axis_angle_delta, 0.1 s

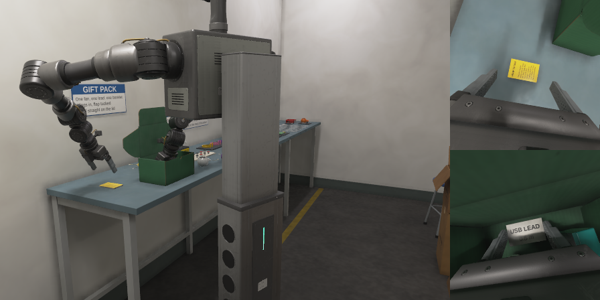R 549 -33 27, 47 18 -86, 36 -93 0, 74. L 554 242 93, 20 -46 -86, -92 -40 0, 110. Base. Camera -870 781 457, 74 -65 -20, -66 -75 0

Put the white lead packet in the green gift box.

right position: 0.0 0.0 -0.2; rotation: 0.03 0.79 0.62 0.5; gripper: 8.9
left position: 0.0 0.0 0.0
base: 0.0 0.0 0.0
